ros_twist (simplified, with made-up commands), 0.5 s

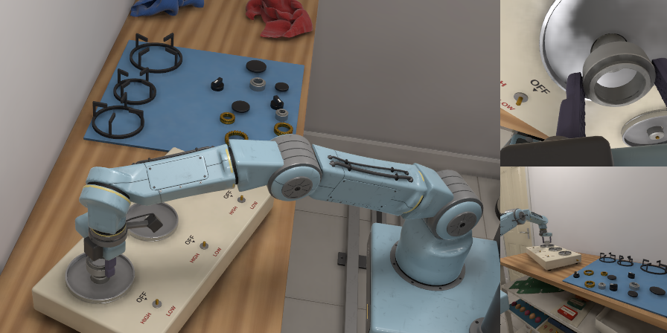R 706 276 123, 2 0 -100, 77 -64 1, 53. Base. Camera 421 1277 1252, 3 -77 -64, -99 -12 9

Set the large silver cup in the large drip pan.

twist: {linear: {x: 0.000, y: 0.000, z: -0.039}, angular: {x: 0.00, y: 0.00, z: 0.00}}
gripper: {position: 0.048}
cmd_vel: {linear: {x: 0.000, y: 0.000}, angular: {z: 0.000}}
